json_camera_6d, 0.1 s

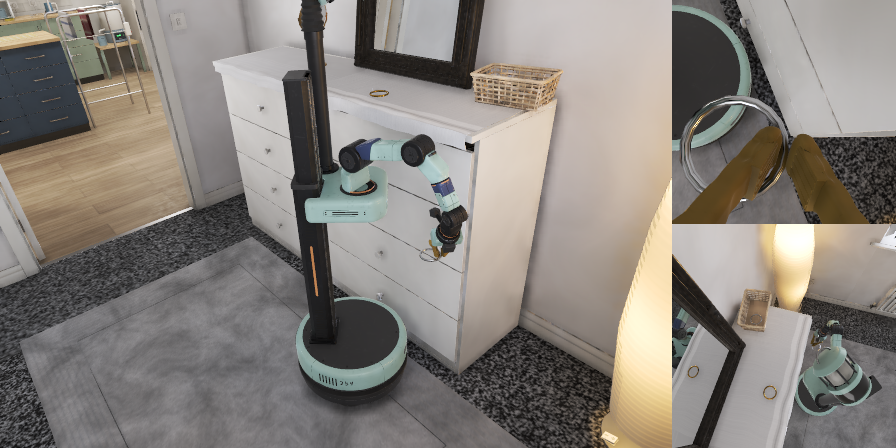R 327 86 1468, 2 48 88, 100 -9 2, 6. Camera 1495, -7 -85 -52
{"arm": {"position": [0.327, 0.086, 1.468], "rotation": [-0.090, -0.873, 0.479, 0.996, -0.091, 0.022], "gripper": 0.006}}

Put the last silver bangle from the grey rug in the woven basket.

{"arm": {"position": [0.325, 0.070, 1.459], "rotation": [-0.090, -0.873, 0.479, 0.996, -0.091, 0.022], "gripper": 0.000}}
